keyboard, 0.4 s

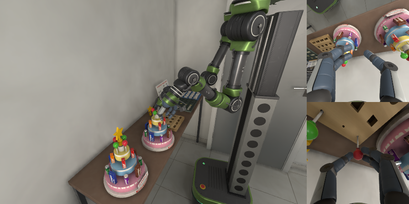R -12 597 1033, -39 91 -15, 30 -3 -95, 18, tips 0 -19 145, 12 16 147, -12 17 147. L 44 382 636, -21 94 27, -79 0 -62, 27, tips 0 23 145, 12 -22 147, -12 -21 147. Base. Camera 1514, -2 42 91, 100 5 0

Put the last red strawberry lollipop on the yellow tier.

R> x16 thumb 0 4 -2 index 0 -2 -1 middle 0 -2 -2 L> x1
